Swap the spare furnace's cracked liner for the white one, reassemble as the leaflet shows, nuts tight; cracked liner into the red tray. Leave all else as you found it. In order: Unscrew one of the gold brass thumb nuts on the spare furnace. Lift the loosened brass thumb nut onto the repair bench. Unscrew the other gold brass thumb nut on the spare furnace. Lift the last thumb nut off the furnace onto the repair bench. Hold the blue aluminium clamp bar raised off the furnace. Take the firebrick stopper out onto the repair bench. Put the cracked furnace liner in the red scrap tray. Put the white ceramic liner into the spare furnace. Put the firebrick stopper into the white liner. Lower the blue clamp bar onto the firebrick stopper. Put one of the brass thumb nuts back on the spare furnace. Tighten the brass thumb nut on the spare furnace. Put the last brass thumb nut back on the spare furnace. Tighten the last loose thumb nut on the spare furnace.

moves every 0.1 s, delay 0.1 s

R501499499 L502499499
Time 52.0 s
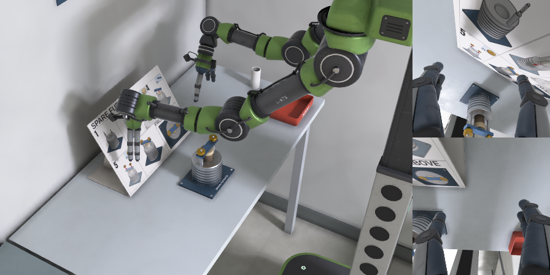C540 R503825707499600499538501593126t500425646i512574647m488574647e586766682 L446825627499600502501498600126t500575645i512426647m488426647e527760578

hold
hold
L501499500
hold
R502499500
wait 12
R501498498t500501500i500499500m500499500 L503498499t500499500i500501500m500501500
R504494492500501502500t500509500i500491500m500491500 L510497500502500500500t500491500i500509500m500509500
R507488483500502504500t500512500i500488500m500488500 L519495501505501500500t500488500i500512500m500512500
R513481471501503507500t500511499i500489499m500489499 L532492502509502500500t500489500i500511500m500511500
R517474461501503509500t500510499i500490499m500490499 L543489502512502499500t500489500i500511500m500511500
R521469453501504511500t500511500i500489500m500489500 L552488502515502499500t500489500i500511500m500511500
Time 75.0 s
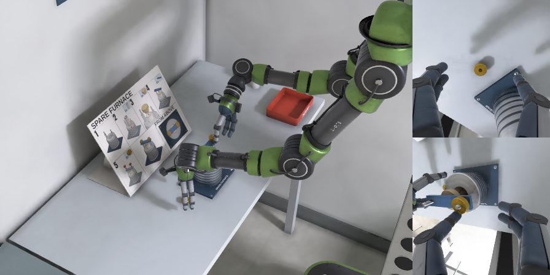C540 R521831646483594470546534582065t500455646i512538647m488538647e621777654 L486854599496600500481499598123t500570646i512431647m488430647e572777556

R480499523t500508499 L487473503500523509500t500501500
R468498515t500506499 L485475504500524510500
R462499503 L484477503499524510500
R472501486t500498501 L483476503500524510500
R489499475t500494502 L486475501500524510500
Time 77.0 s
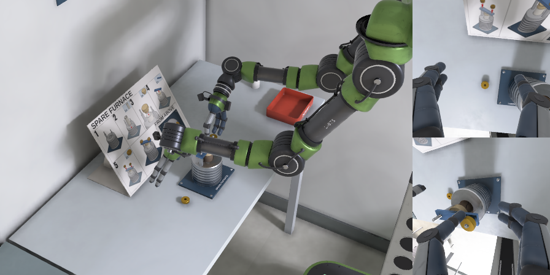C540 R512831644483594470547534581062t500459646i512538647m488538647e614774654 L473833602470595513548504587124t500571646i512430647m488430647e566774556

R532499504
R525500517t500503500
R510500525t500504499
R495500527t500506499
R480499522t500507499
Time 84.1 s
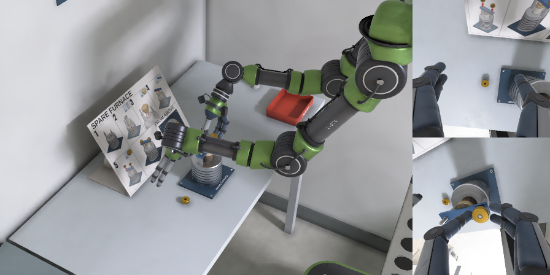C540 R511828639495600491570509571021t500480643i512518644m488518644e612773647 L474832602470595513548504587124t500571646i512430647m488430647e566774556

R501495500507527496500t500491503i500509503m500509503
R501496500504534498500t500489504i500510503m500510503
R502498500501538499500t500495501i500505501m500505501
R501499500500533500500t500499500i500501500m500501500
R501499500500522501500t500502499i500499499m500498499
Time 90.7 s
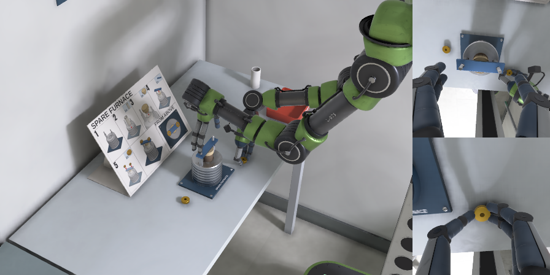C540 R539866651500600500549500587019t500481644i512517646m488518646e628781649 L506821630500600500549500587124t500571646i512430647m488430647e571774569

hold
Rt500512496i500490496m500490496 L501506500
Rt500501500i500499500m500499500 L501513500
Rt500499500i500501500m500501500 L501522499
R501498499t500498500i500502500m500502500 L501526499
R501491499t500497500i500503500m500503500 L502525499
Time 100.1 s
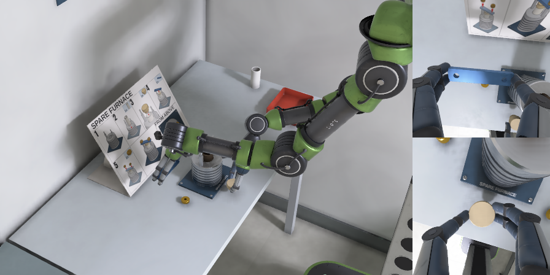C540 R529860611473596505511498599038t500472645i512527646m488528646e629781638 L474832602470595512548504588106t500561646i512438647m488438647e566774556

R501510500500500501500
hold
hold
hold
hold
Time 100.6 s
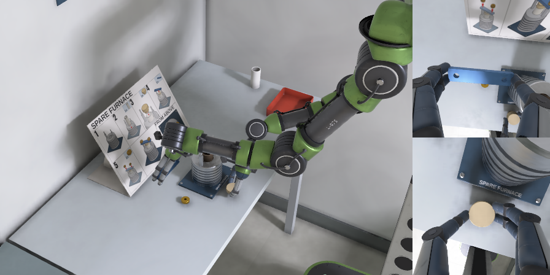C540 R529863611472596505511498599038t500472645i512527646m488527646e628781638 L474832602470595513548504588106t500561646i512438647m488438647e566774556

Rt500510498i500492498m500492498
Rt500503499i500497499m500497499
Rt500499500i500501500m500501500
R501498500t500498500i500502500m500502500
R502489501t500497500i500503500m500503500
R501477501t500497500i500504500m500504500
R499460503500497501500t500497500m500503500
R496448505499493501500
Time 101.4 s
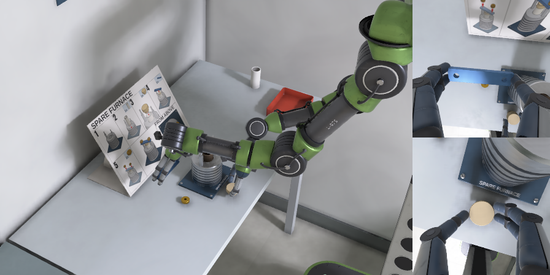C540 R529859611472596505511498599046t500468645i512531646m488532646e630781638 L474832602470595513548504588106t500561646i512438647m488438647e566774556

R493437508499489502500t500498500i500502500m500501500
R491432510499486502500
R488430512499483502500
R484431516499481502500
R476437522499480503500
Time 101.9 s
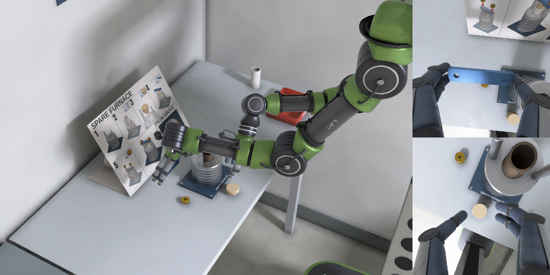C540 R526838613469595500497499600050t500466645i512533646m488533646e629781639 L474832602470595513548504588106t500561646i512438647m488438647e566774556

R468447529499479503500
R459465535499480503500
R456486539499482502500
R464510532499487502500
R476528522500492501500
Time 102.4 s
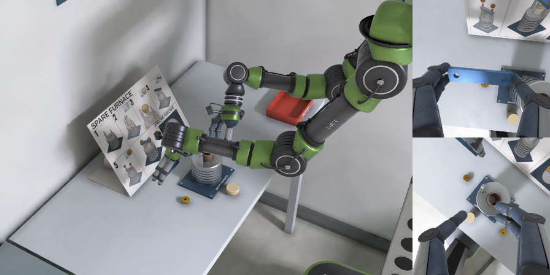C540 R513819624467594490471500596050t500466645i512533646m488533646e613774644 L474832602470595513548504588106t500561646i512438647m488438647e566774556

R489540511500496501500
R497543504
R501540501
R502534501
R502523501
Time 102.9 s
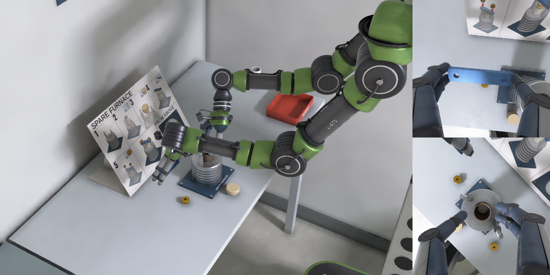C540 R506835629467593487464500593050t500466645i512533646m488533646e604768647 L474832602470595513548504588106t500561646i512438647m488438647e566774556

hold
hold
hold
hold
hold
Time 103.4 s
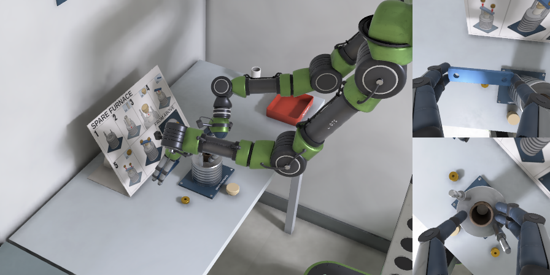C540 R507839630467593487464500593050t500466645i512533646m488533646e603767647 L474832602470595513548504588106t500561646i512438647m488438647e566774556

Rt500508500i500492500m500496500
Rt500509500i500490500
Rt500504500i500496500m500496500
Rt500504500i500496500m500496500
Rt500499500m500496500
Rm500496500
Rt500507498i500495499m500496499
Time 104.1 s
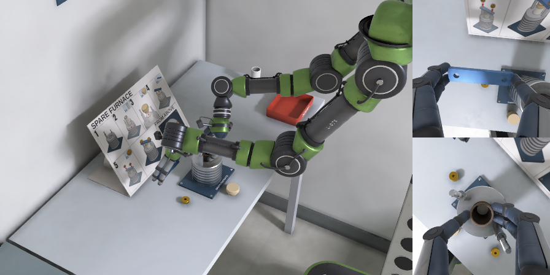C540 R507839630467593487464500593037t500472645i512526646m488527646e603767647 L474832602470595513548504588106t500561646i512438647m488438647e566774556

Rt500523492i500485495m500485495
Rt500535484i500475490m500475491
Rt500534483i500472489m500473490
R502492500t500531486i500473490
R502482500t500528487i500474490m500475491
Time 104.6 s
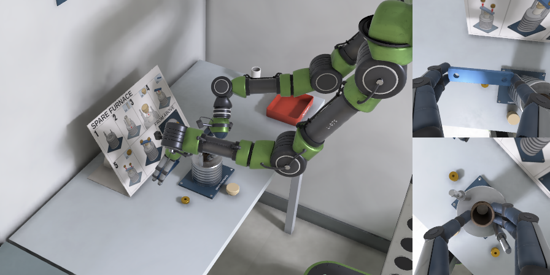C540 R507839630467593487464500593031t500477644i512525646m488525646e604767647 L474832602470595513548504588106t500561646i512438647m488438647e566774556

R501467500t500527488i500475491m500476492
R502454500t500526489i500476491m500477492
R502445500i500477492
R502440500t500525490m500478493
R502438500
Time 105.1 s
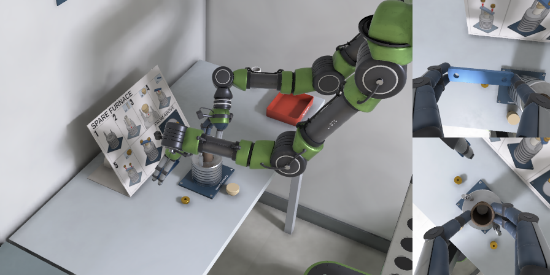C540 R507825630466593487464500593031t500477644i512525646m488525646e606769647 L474832602470595513548504588106t500561646i512438647m488438647e566774556

R502437501
R511444505500504500500t500524490i500478492
R526457514500511500500 Li500523502
R542473522500517499500t500524491
R552486528500522499500m500479493
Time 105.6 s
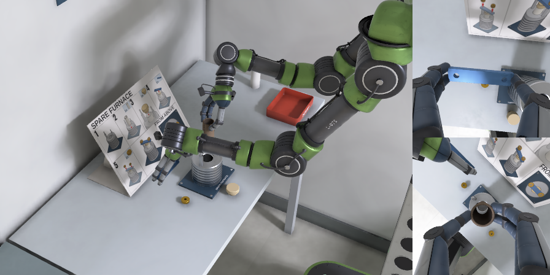C540 R510804632466593489470500595031t500477644i512525646m488525646e611772647 L474832602470595513548504588106t500561646i512438647m488438647e566774556

R557494530500524499500
R558498532500525499500
R557501533500525500500
R554503535500525500500
R551506537500525499500
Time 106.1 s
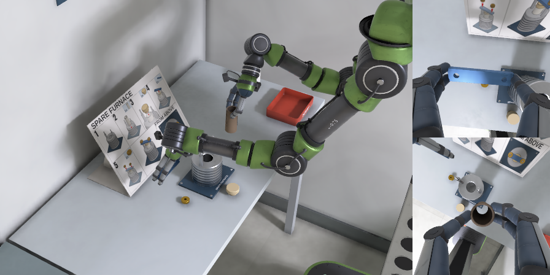C540 R532802644465594500502500600031t500476644i512525646m488525646e634783647 L474832602470595513548504588106t500561646i512438647m488438647e566774556

R548508540500526499500
R545511543500526499500
R542514546500526499500
R538516548500525499500
R536518550501525499500
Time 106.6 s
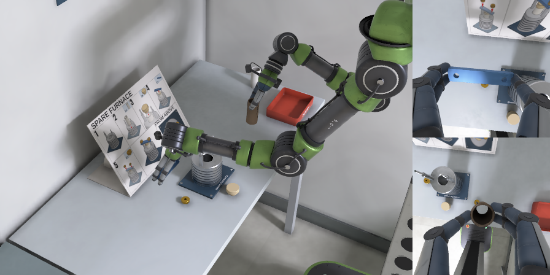C540 R550806661468594512536501593031t500476644i512525646m488525646e652786645 L474832602470595513548504588106t500561646i512438647m488438647e566774556

R534519552501525500500
R533519552501526500500
R533520553501526500500
R533520552501526499500
R533521552500526499500
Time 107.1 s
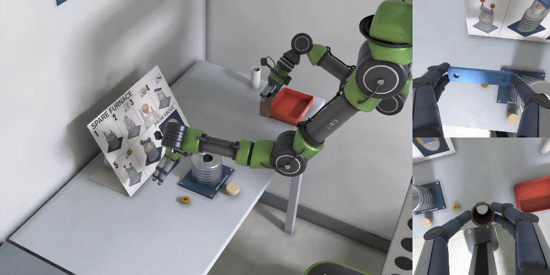C540 R563814681474594522566500576031t500476644i512525646m488525646e662787642 L474832602470595512548504588106t500561646i512438647m488438647e566774556

R533520553501525499500
R533520553501525499500
R533520553501525499500
R532520553501526499500
R532520553500526500500
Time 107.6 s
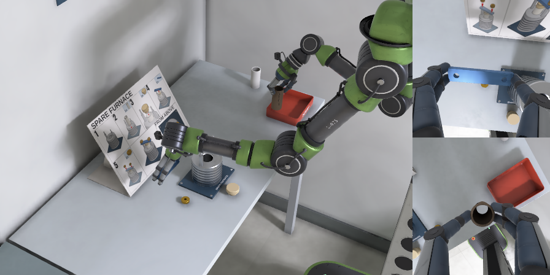C540 R576822703484594529587499549031t500476644i512525646m488525646e664786639 L474832602470595512548504588106t500561646i512438647m488438647e566774556

R532520553501526499500
R532520553501526499500
R530522550501524499500
R527527544501521500500
R521533533501516500500
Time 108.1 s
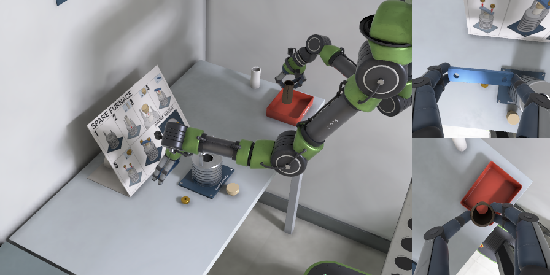C540 R588831723496595532599499516031t500476644i512525646m488525646e661787641 L474832602470595512548504588106t500561646i512438647m488438647e566774556

R513538520
R506538509t500523491
R502534502
R501525500
R501515499
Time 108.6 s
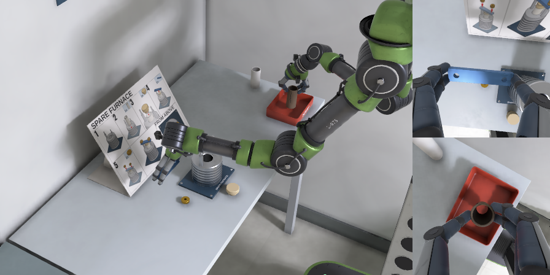C540 R592844730500594533600498505032t500476644i512524646m488525646e660787642 L474832602470595512548504588106t500561646i512438647m488438647e566774556

hold
hold
hold
R501500499t500518494i500483495m500484495
Rt500506499i500494499m500494499
Rt500499500i500501500m500501500
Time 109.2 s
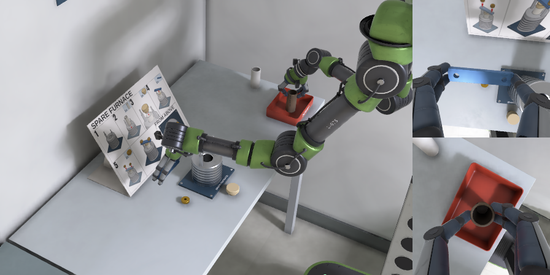C540 R592848730500594533600498505032t500476644i512525646m488525646e660787642 L474832602470595512548504588106t500561646i512438647m488438647e566774556

R501498499t500498500i500502500m500502500
R501489499t500497500i500503500m500503500
R500477500t500497500i500504500m500504500
R497463504t500492500i500508500m500507500
R493456510t500493501
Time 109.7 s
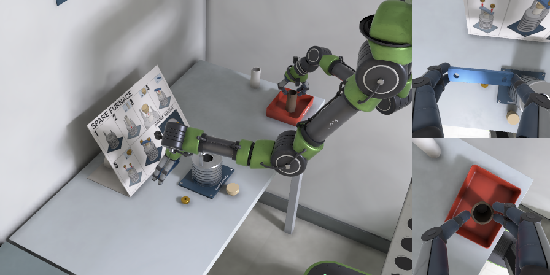C540 R592843730500594533600498506043t500470644i512530646m488531646e660787642 L474832602470595512548504588106t500561646i512438647m488438647e566774556

R481463525t500494501
R469477540
R459489552499501500500
R455497558
R454499559
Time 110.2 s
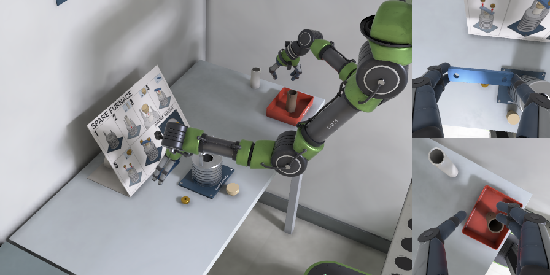C540 R580834745500595533600498505053t500464645i512535646m488534646e649785658 L474832602470595512548504588106t500561646i512438647m488438647e566774556

R454499558500500501500
R456498555
R459498552500500502500
R466498543
R474498533
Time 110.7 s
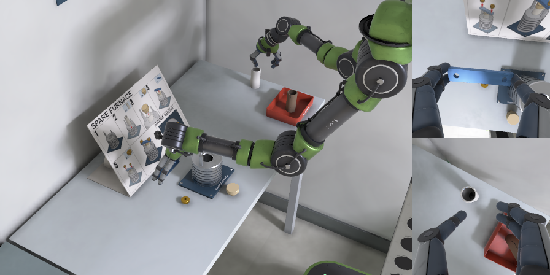C540 R563834767499595532600499505053t500464645i512535646m488534646e633774680 L474832602470595512548504588106t500561646i512438647m488438647e566774556

R485499520
hold
hold
hold
hold
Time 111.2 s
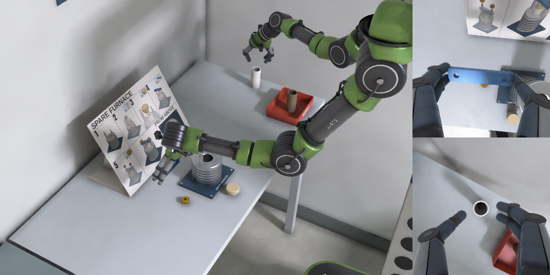C540 R559834772499595532600500505053t500464645i512535646m488534646e629770686 L474832602470595512548504588106t500561646i512438647m488438647e566774556

hold
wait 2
R500499498
hold
hold
R500507499t500503500i500498500m500499500
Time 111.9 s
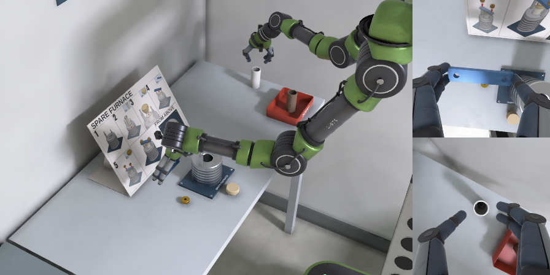C540 R559834772499595532600500505053t500464645i512535646m488534646e629770686 L474832602470595512548504588106t500561646i512438647m488438647e566774556

R499516501t500509498i500494499m500494499
R498528502t500504499i500497500m500498500
R499533502t500498500i500500501m500500501
R500533501i500502501m500502501
R501527499t500497501
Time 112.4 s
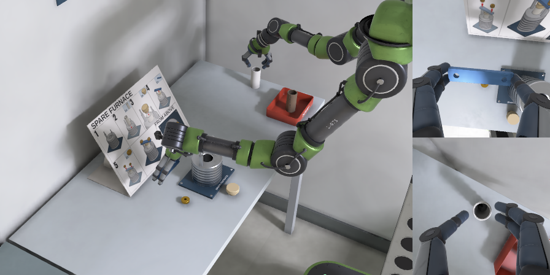C540 R558844773499595532600500505049t500467645i512533647m488533647e626767689 L474832602470595512548504588106t500561646i512438647m488438647e566774556

R501517499
hold
hold
hold
hold
hold
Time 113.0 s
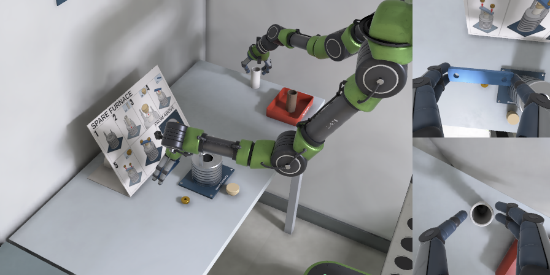C540 R558849773499595532600500505050t500466645i512533647m488533647e625766690 L474832602470595512548504588106t500561646i512438647m488438647e566774556

hold
hold
R501498499
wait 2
Rt500505500i500495500m500495500
hold
Rt500505500i500494500m500495500
Rt500505500i500494500m500495500
Rt500501500i500499500m500499500
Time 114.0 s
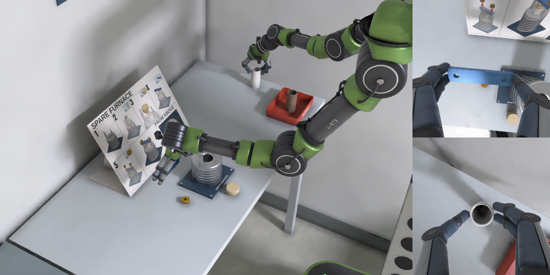C540 R558849773499595532600500505037t500472646i512526647m488527647e625766690 L474832602470595512548504588106t500561646i512438647m488438647e566774556

Rt500510497i500492498m500492498
Rt500522492i500483495m500483495
Rt500531486i500475491m500475491
R501492498t500528488i500477491m500477492
R501481498t500526489
R498469491500497500500t500524490i500478492
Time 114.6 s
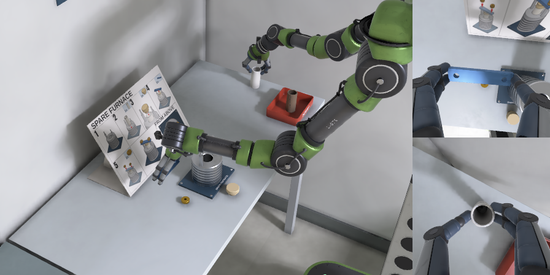C540 R558848773499595532600500505031t500476644i512524646m488525646e626766689 L474832602470595512548504588106t500561646i512438647m488438647e566774556

R494461479501492500500t500523491i500479493m500478493
R489460463500486500500
R485464448500481500500t500522492m500479493
R481468438500477499500
R479472432500475499500i500480493
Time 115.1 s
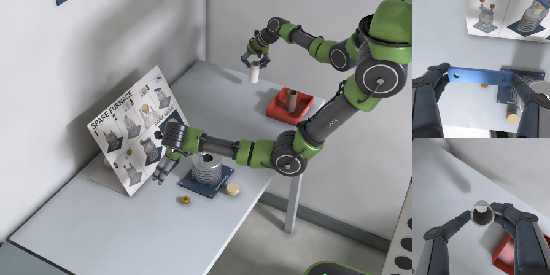C540 R554834762494595532598500519032t500476644i512524646m488525646e630774679 L474832602470595512548504588106t500561646i512438647m488438647e566774556

R478473431500474499500
R478473431500473499500t500522492m500480493
R478473431500473499500t500521492
R477473431499473499500
R477473430499473500500
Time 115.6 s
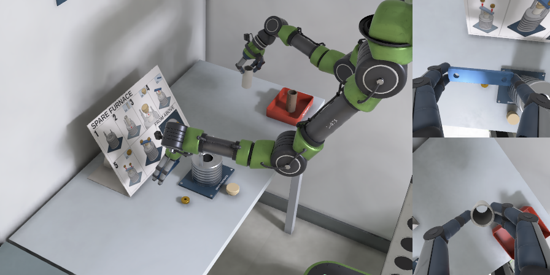C540 R545824735484594529585498552032t500476644i512524646m488525646e632778668 L474832602470595512548504588106t500561646i512438647m488438647e566774556

R477473430499473500500
R477474430499473500500
R477473431499474499500
R477473431500474499500 Lt500472502i500522502
R477473431500474499500
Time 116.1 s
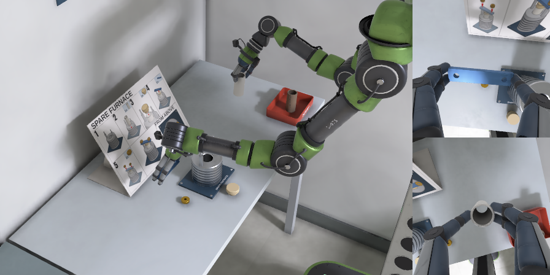C540 R536815711477595522564498577032t500476644i512524646m488525646e631779663 L474832602470595512548504588106t500561646i512438647m488438647e566774556

R477474431499473499500
R477475431499473499500 Lt500471501i500523502m500523502
R477477431499473499500 Lt500469501i500525502m500525502
R477480430499473500500 Lt500468500i500525501
R477483430499473500500
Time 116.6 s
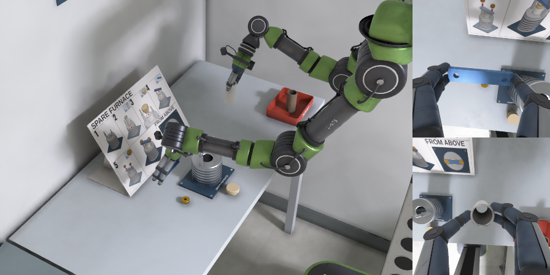C540 R526804681471595512530497595032t500476644i512524646m488525646e622777658 L474832602470595512548504588106t500561646i512438647m488438647e566774556

R477487430500474500500
R477490429500474500500 Lt500469501
R477493429500474499500 Lt500471501i500524502m500524502
R476496428499474499500
R476497428499474499500 Lt500472501i500523502m500523502
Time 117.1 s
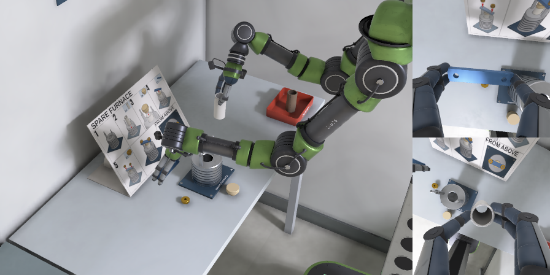C540 R517801656470595502498497600032t500476644i512524646m488525646e614774653 L474832602470595512548504588106t500560646i512437647m488437647e566774556

R478504434499475500500
R482516443500479500500 Lt500473501m500522502
R488530459500485500500 Li500522502
R494542476500491500500
R499545490
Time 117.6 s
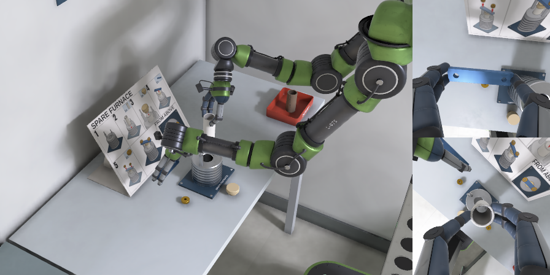C540 R508804631472596493467497594032t500476644i512524646m488525646e603767646 L474832602470595512548504588106t500560646i512437647m488437647e566774556

R501542498
R502531501
R502518501
hold
hold
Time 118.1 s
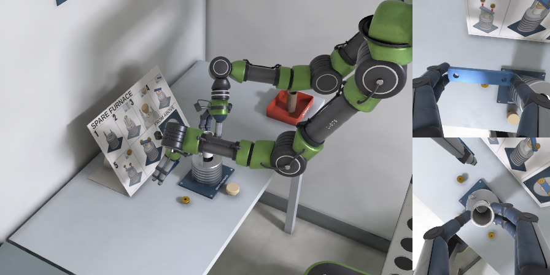C540 R507820629472596492463497593032t500476644i512524646m488525646e603767645 L474832602470595512548504588106t500560646i512437647m488437647e566774556

hold
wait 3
R502498501
R502498502
hold
hold
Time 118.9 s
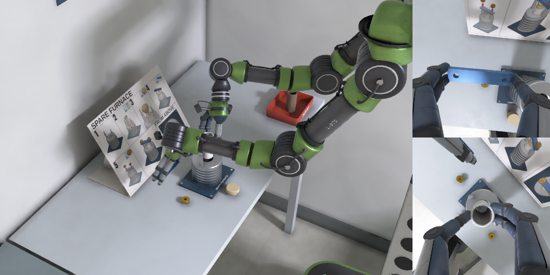C540 R507820629472596492464497593032t500476644i512524646m488525646e603767645 L474832602470595513548504588106t500560646i512437647m488437647e566774556

R502499501
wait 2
R500502501500500499500
R499506501500500498500
R498509502500500497500
R499511501
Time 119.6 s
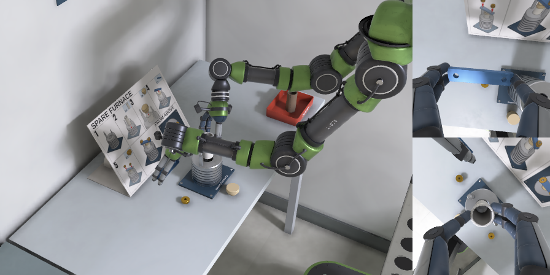C540 R506821629473596492463498593032t500476644i512524646m488525646e602766645 L474832602470595513548504588106t500560646i512437647m488437647e566774556

R500513501
R501515500
R502521500
R502526500
R502528501
